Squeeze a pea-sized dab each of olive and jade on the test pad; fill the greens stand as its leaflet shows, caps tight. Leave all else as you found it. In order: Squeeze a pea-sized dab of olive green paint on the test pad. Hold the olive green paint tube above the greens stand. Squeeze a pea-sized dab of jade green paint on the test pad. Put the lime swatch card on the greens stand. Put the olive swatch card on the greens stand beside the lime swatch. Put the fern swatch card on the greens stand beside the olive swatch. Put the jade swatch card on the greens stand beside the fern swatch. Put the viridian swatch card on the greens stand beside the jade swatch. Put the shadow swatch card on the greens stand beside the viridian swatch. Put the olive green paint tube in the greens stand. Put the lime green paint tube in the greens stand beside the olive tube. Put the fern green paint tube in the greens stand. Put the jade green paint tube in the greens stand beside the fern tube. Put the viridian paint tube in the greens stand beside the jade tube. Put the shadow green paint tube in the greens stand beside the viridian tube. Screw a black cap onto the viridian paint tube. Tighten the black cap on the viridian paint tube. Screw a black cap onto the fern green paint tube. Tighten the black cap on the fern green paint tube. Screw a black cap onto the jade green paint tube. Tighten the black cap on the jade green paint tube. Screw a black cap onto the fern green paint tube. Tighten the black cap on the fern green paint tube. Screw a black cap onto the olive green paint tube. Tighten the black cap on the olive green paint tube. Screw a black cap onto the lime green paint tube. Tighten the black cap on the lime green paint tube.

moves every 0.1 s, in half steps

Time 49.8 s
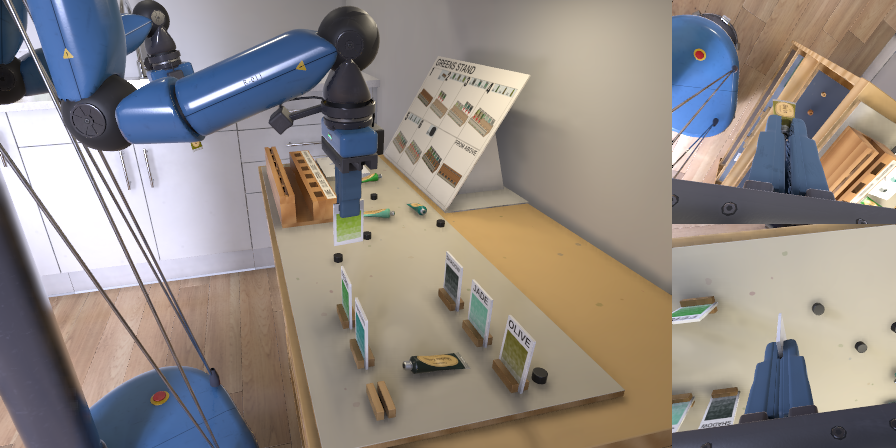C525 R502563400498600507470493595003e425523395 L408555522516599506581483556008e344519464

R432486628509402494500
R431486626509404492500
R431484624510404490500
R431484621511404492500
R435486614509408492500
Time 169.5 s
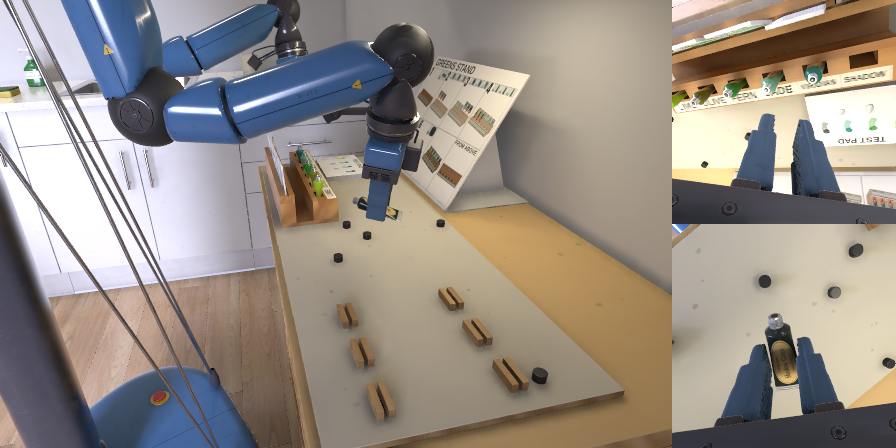C525 R513566408490597524526479594025e440522395 L480552508516596478523518596019e398516496

R475460620517528514500 L522422476481564457500
R476460619517528517500 L523424475484562455500
R477458620515528521500 L522434473486556455500
R477458620515526524500 L522448471489546457500
R476458619514526526500 L523472469492534466500
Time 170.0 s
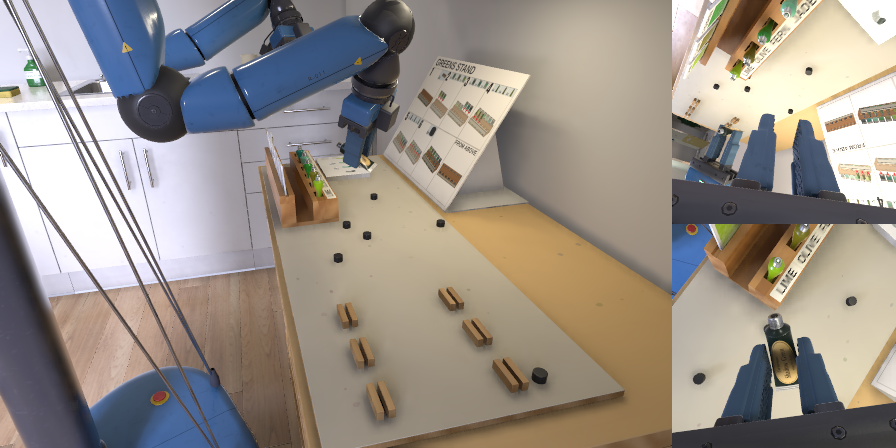C525 R506555440482590540553474581025e441522399 L486533501534581452575508565019e398515499

R476458619511526528500 L520492472496522476500
R476458621510526530500 L514502480497512486500
R476458621507526530500 L509506489
R476464616504524530500
R475472609501522530500 L500502500
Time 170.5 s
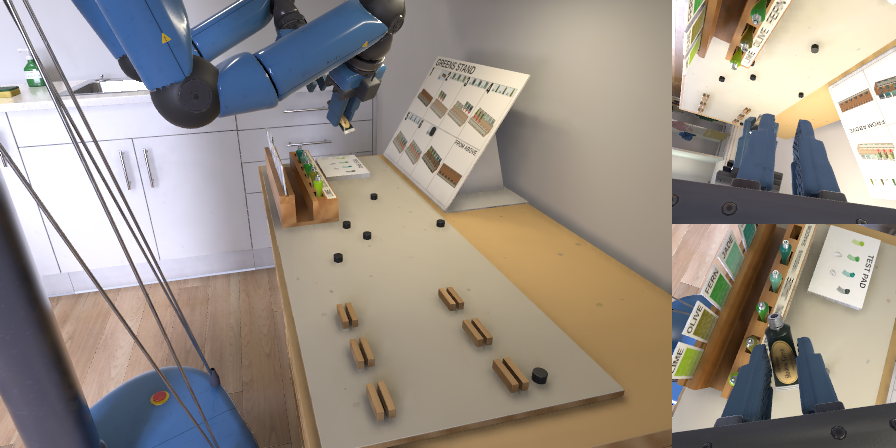C525 R499544475469580551577490563025e449519407 L489533497537575446583500557019e398516499

R475486594500516525500
R478500578498512518500
R485510551498508510500
R490510527501504504500
R496506510
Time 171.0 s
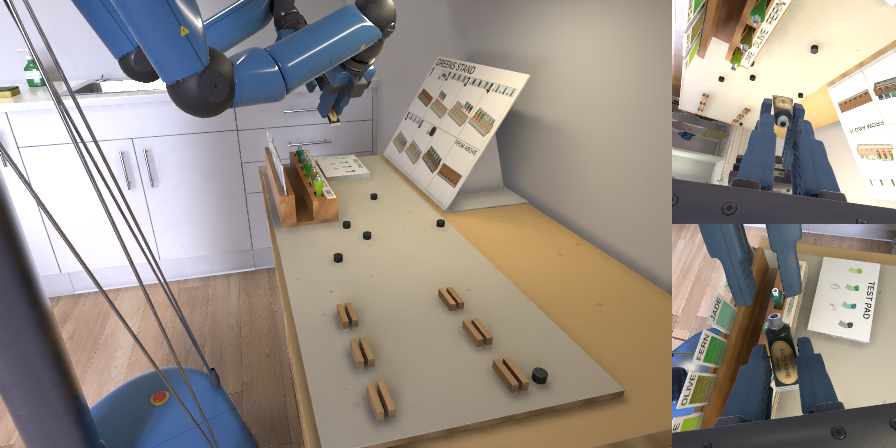C525 R494545490463577553582500557025e452517414 L489533497537575446582500557019e398516499

hold
R500500500
hold
L500500500
L501504496
L504510490
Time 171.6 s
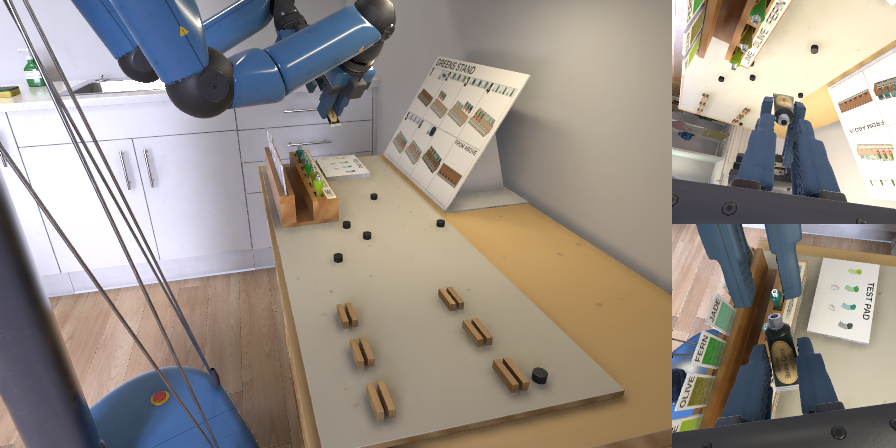C525 R494545490464577553582500557025e452517414 L489534497537575446582500557019e398516498

L507514487500502503500
L509516486
L507514490
L504508493
hold
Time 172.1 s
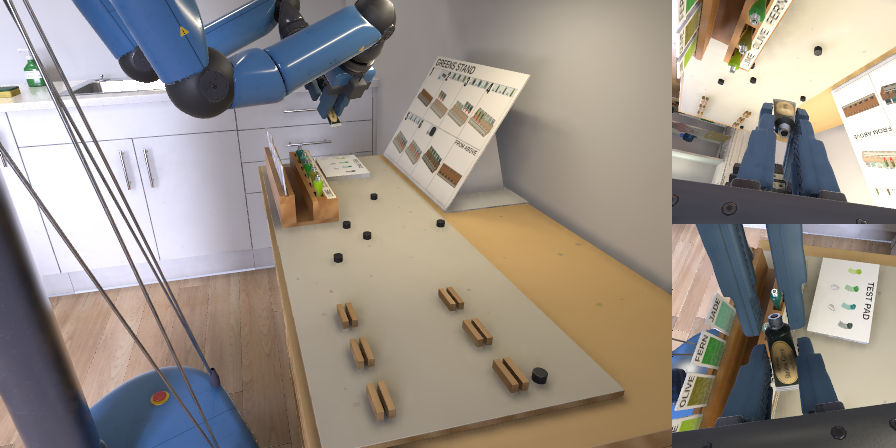C525 R494545490464577553582500557025e452517414 L491537494536576446583501556019e399515498

hold
L499500501500500500481
hold
hold
hold
hold
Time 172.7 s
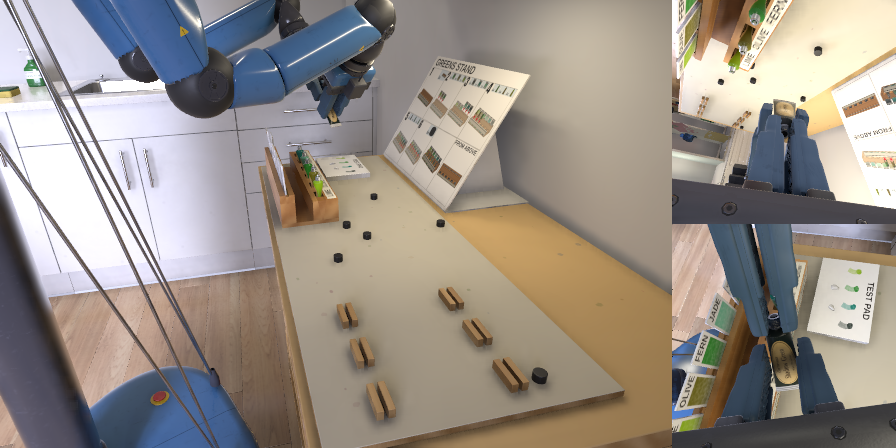C525 R494545490464577553582500557025e452517414 L491537494536576446583501556008e399515498

hold
hold
hold
R500500500500500500510
hold
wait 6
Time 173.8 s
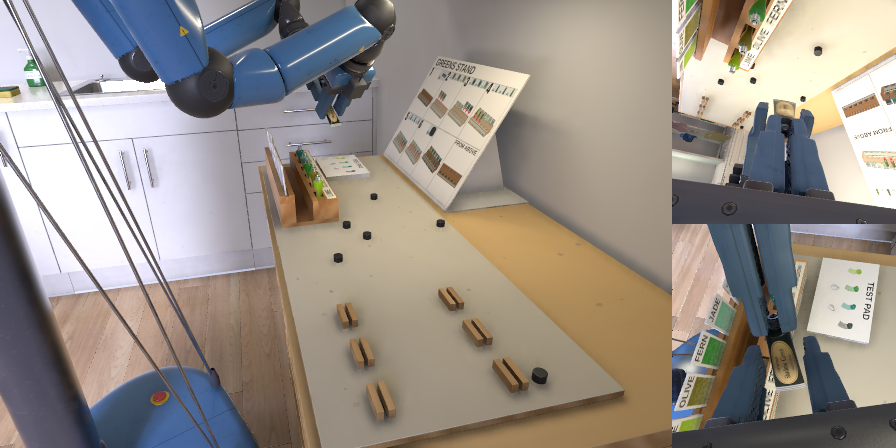C525 R494545490464577553582500557035e452517414 L491537494536576446583501556008e399515498

R503492494
R506484489
R510472485
R512462483 L499500501501498501500
R509462486 L491500511501490510500
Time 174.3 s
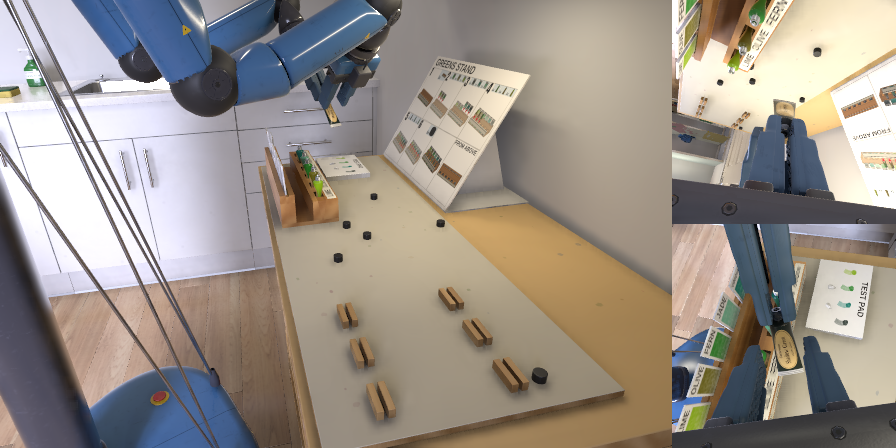C525 R496538487464577553582500557035e453517414 L491538494536577447582502557008e399515498

R504470493 L483500525501482518500
R500480497 L473502546501470530500
R500486500 L462506562501458541500
R500492500 L457512573504446547500
L454518579508438548500
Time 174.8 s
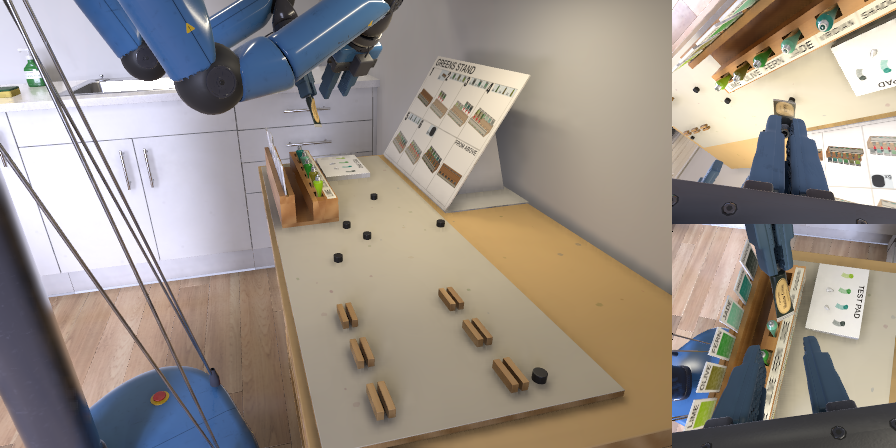C525 R497534486464577553582500557035e455516414 L482540510525588460549524584008e399515500

L457530579511434545500
L460544573514434543500
L468556565514438540500
L477562553512444536500
L485556537511460526500
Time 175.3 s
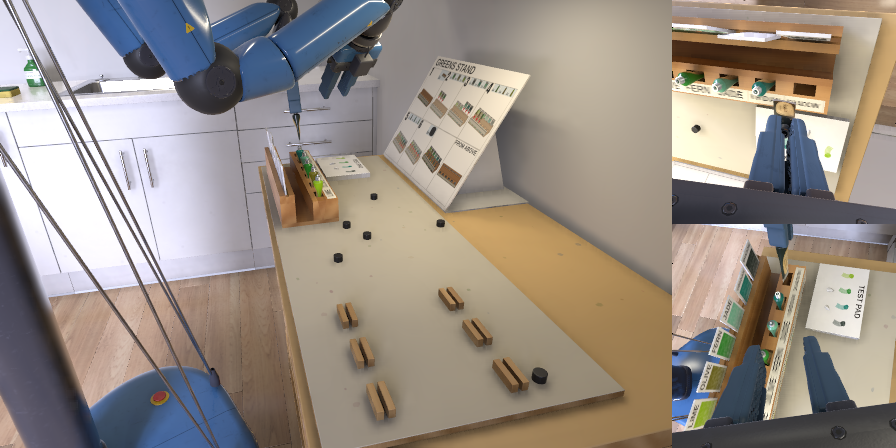C525 R497534486464577553582500557035e455516414 L473554527508598480487521597008e399514502

L491544523508474514500
L494526511504486507500
L497510503
hold
hold
hold
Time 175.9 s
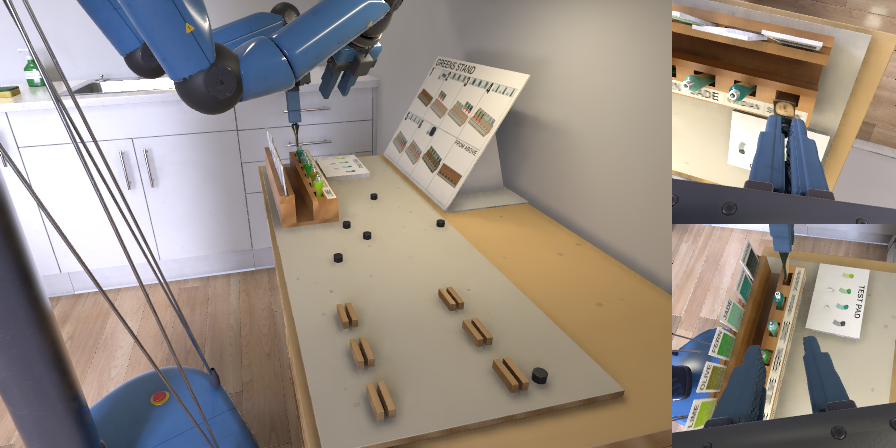C525 R497534486464577553582500557035e455516414 L472558529504598483478518596008e400514503

L500502500
L500506500
L499510499
L499512499499500499500
L499510501
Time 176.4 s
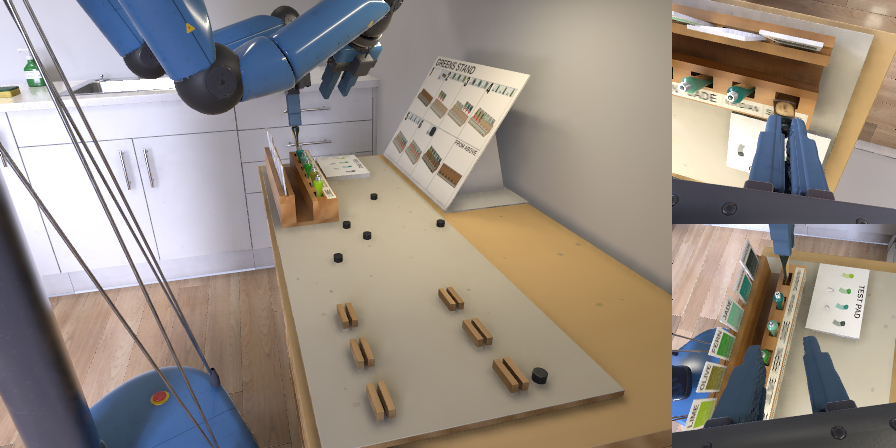C525 R497534486464577553582500557035e455516414 L472560529505598482478518596008e399514502

L499508504501500501500
L501508499510500502500
L503510492517500503500
L502514484521500504500
L502518484521500504500
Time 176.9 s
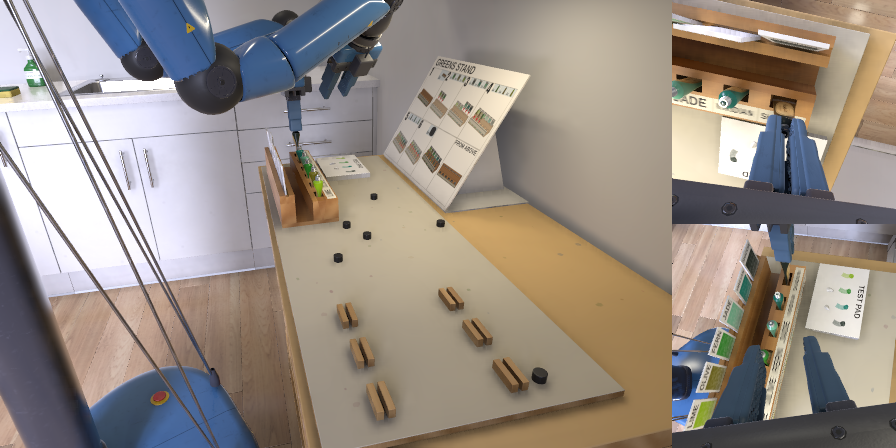C525 R497534486464577553582500557035e455516414 L472563528503600491478510597008e399515499

L502524490
L500528497504500501500
L500526500
L500520500
hold
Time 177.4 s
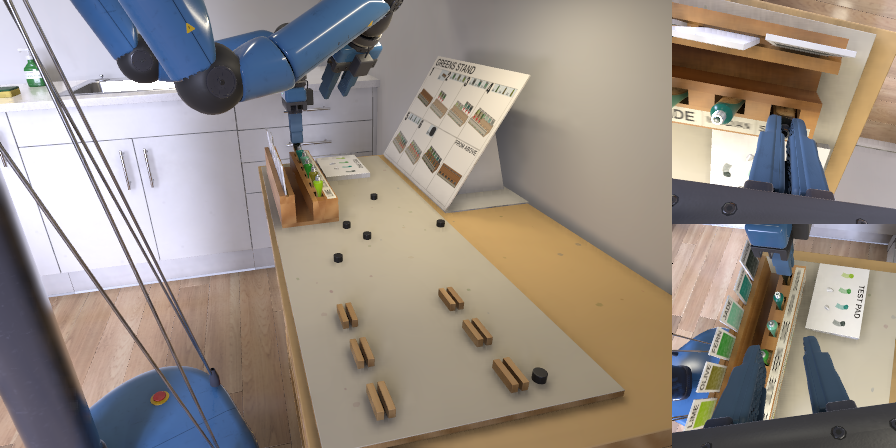C525 R497534486464577553582500557035e455516414 L473570527501600499478501597008e398516497

L500502500
hold
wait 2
L500500500500500500515
L500500500500500500511
hold
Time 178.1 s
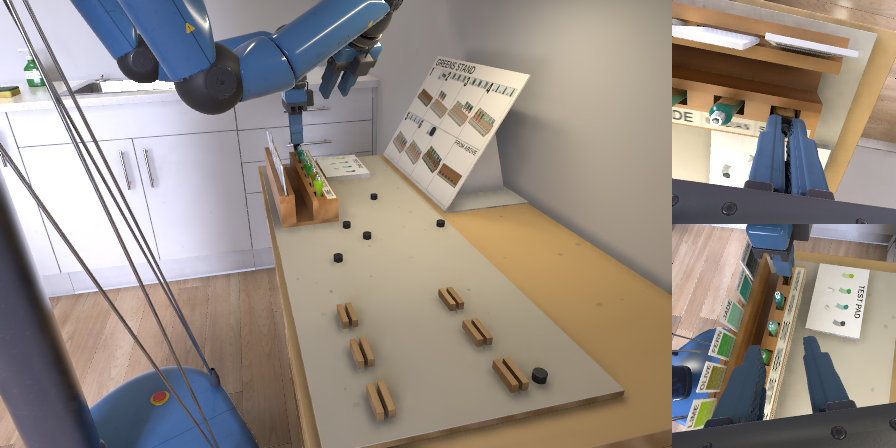C525 R497534486464577553582500557035e455516414 L473571527501600499478501597008e398516497

hold
hold
hold
hold
hold
